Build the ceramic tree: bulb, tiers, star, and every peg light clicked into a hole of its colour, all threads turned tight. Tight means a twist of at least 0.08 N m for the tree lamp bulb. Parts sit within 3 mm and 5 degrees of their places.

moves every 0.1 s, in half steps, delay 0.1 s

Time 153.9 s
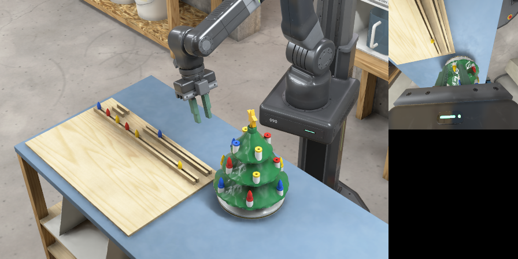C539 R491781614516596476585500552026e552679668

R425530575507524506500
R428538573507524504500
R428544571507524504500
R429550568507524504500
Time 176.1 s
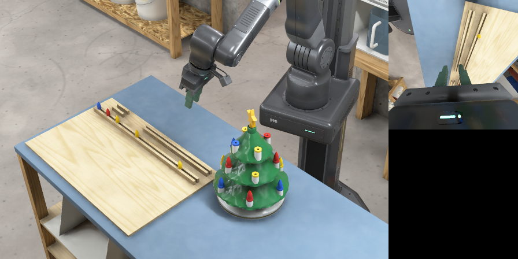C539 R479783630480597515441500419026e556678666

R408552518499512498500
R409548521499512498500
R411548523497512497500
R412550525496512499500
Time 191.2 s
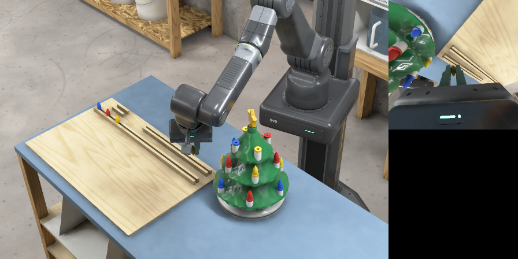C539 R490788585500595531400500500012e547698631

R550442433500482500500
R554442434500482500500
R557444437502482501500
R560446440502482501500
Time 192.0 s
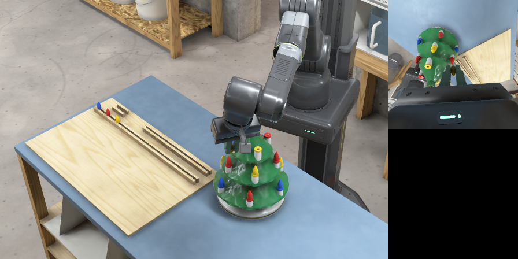C539 R517764559490594533404500472012e564699623

R573490522502492501500
R549508534
R521518535
R501520527
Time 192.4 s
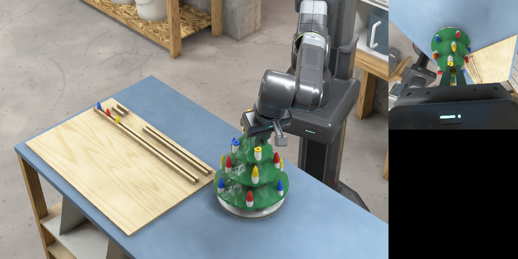C539 R531763563488593533406500467012e570693629

R496512515
hold
R499498504
hold
hold
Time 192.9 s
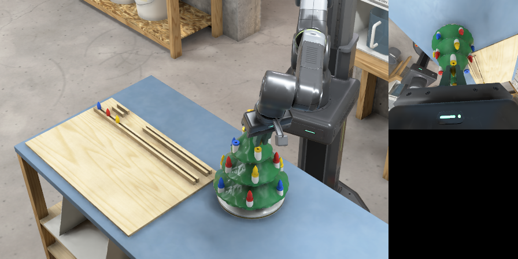C539 R531766566488594533405500467012e570692631

hold
hold
R499500504
hold
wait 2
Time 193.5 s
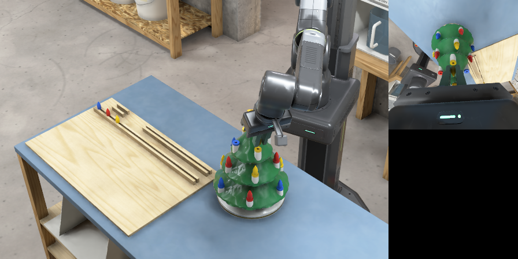C539 R530766566488594533405500467012e570692631

R498506506
R497514510
R498516508
R499512504
R501510502
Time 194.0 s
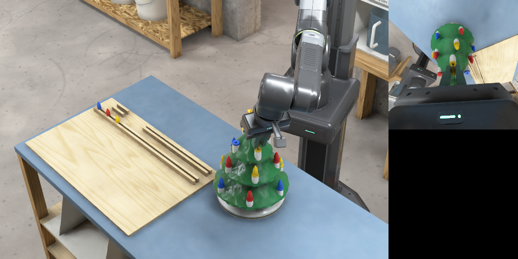C539 R530769567488594533405500468012e569692631

R501508504
R498508506
R498510508
R498512508
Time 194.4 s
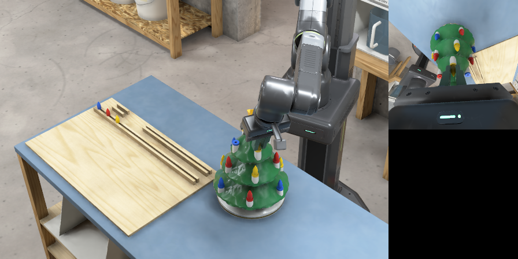C539 R530770567488594533405500467012e569692631

R497512510
R497510510
hold
hold
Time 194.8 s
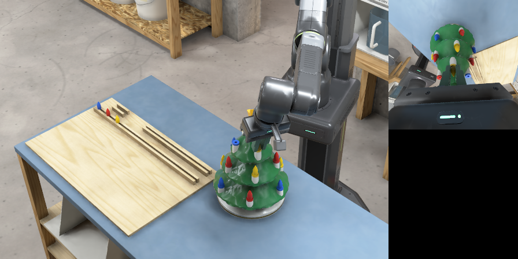C539 R530771567488594533405500467012e569692631

R498504506
R499498504502500501514
hold
R501498504500500500500
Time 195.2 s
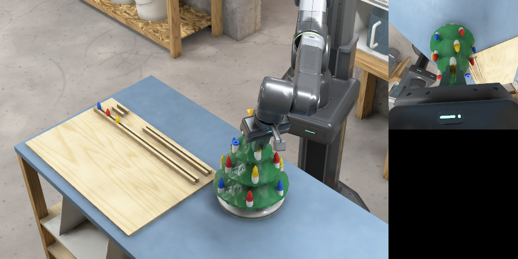C539 R530771567488594533405500467024e569692631

hold
R500496500
R502484492
R504470485
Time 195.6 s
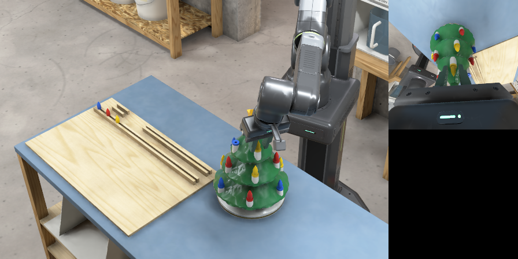C539 R530769566489594533405500467026e570692630

R497456481500496500500
R480446482500494500500
R449448498498490499500
R422458518498484499500
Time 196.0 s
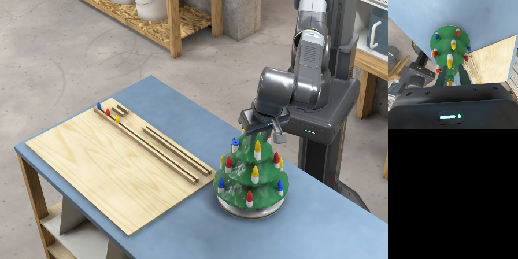C539 R525759563487594532407500463026e568693629

R407470537498480499500
R406484547498480499500
R408496555500480500500
R414506563500480500500
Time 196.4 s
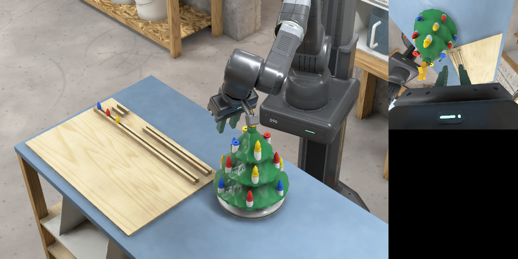C539 R505756572483594529414500449026e560691635

R420514571498482499500
R425520575498482499500
R431526576500484500500
R436530580499484502500
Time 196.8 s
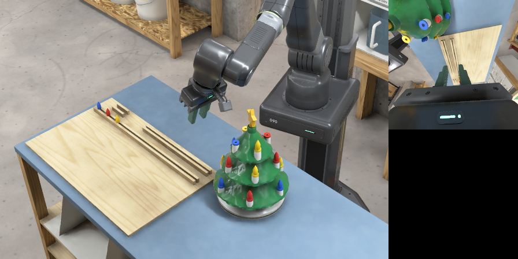C539 R487760588480595526422501438026e555687644

R440532581498484501500
R444534582498486499500
R444536582500486500500
R444540582500486500500
